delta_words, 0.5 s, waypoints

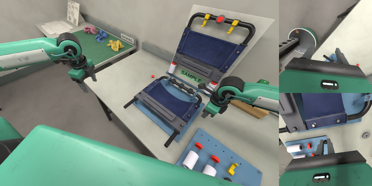R 347 509 267, 1 100 -1, 70 0 71, 13. L -258 401 382, 0 100 0, 27 0 96, 72. Base. Head 15 51. Camera 1451, 0 78 63, 100 0 0

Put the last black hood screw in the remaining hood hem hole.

R left 121 up 16 away 158 tipaway 0 close 13 L left 1 tipaway 0 B500500500
